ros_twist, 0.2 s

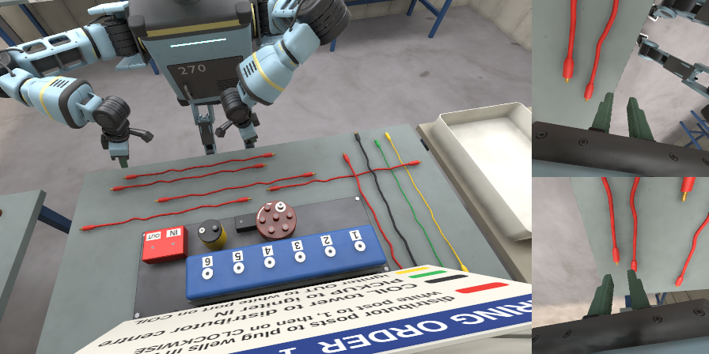R 373 -319 112, 2 -33 -94, 99 14 -3, 23. L 326 120 85, -24 19 -95, -97 -15 22, 22. Base. Camera 942 98 765, -54 5 -84, 16 99 -4

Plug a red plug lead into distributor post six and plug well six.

right_twist: {linear: {x: -0.017, y: -0.052, z: -0.075}, angular: {x: -0.15, y: -0.08, z: -0.36}}
right_gripper: {position: 0.023}
left_twist: {linear: {x: 0.077, y: 0.092, z: -0.031}, angular: {x: 0.44, y: -0.44, z: -0.39}}
left_gripper: {position: 0.022}
cmd_vel: {linear: {x: 0.000, y: 0.000}, angular: {z: 0.00}}
